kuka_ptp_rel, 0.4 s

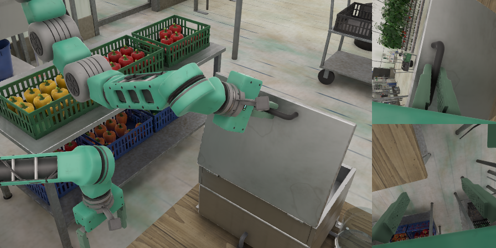R joints -35 12 3 84 138 123 173, 400 48 973, 0 0 -100, 0 -100 0, 104. L joints -7 21 35 58 87 107 128, 650 359 1299, 35 82 -46, -1 -49 -87, 12. Torso joints 516. Base. Camera 932 -290 1759, -51 63 -59, 77 63 0

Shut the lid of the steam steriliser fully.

L: PTP_REL {A1 11.38, A2 0.83, A3 -0.93, A4 1.42, A5 18.18, A6 -4.39, A7 -2.42}
L: GRIP(1.0)
